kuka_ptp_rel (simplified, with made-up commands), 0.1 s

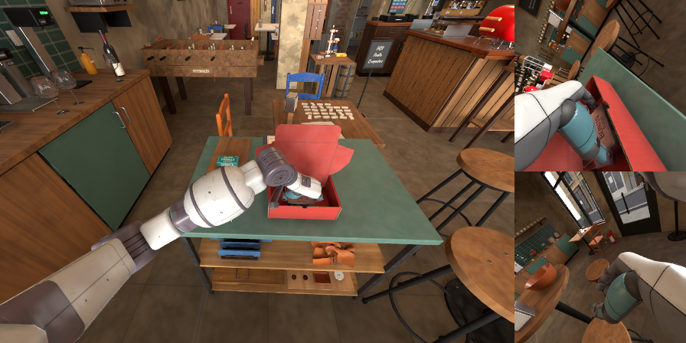R joints 28 124 -8 141 -112 105 37, 454 -590 1192, 60 -63 -50, -78 -60 -17, 30, tips 21 33 153, 30 83 155, 6 83 154. L joints 64 28 -47 110 44 -70 -29, 701 -21 849, 39 8 -92, -22 98 0, 67, tips 21 2 153, 21 -116 154, 9 -56 79. Torso joints 443. Head 15 42. Camera 214 21 1405, 71 18 -68, 25 -97 0

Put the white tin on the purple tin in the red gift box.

R: PTP_REL {A1 0.13, A2 0.00, A3 -0.11, A4 0.04, A5 -0.02, A6 -0.02, A7 -0.02}
R: GRIP(29.7)
L: PTP_REL {A1 -0.01, A2 -0.02, A3 -0.02, A4 0.07, A5 -0.07, A6 -0.03, A7 0.06}
L: GRIP(68.4)
L: SET_thumb({thumb_x -0.3, thumb_y 1.8, thumb_z -0.1})
